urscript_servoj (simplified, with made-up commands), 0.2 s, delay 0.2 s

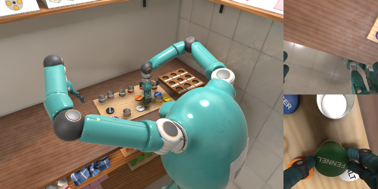R joints 97 54 -95 104 -84 70 103, 436 -137 64, 0 0 -100, -82 57 0, 45, tips 0 -31 145, 12 30 146, -12 32 146. L joints 119 82 -97 86 -65 97 -63, 459 368 311, 0 0 -100, 0 -100 0, 126, tips 0 75 145, 12 -74 147, -12 -74 147. Torso joints 486. Base. Camera -243 616 938, 53 -55 -64, -73 -69 -1
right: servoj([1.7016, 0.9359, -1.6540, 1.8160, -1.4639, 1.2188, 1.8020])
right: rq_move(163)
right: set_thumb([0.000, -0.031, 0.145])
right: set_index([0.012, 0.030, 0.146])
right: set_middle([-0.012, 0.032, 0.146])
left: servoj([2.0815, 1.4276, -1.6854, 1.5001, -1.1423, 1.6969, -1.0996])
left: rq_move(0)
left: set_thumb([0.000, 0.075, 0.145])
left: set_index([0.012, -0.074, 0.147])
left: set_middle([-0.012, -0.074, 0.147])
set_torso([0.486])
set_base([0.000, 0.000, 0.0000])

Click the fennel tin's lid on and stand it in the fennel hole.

right: servoj([1.7599, 1.0748, -1.6466, 1.8516, -1.3868, 1.2715, 1.6973])
right: rq_move(194)
right: set_thumb([0.000, -0.009, 0.138])
right: set_index([0.012, 0.013, 0.142])
right: set_middle([-0.012, 0.013, 0.141])
left: servoj([2.0854, 1.4284, -1.6837, 1.5008, -1.1427, 1.6991, -1.0979])
set_base([0.000, 0.000, -0.0001])
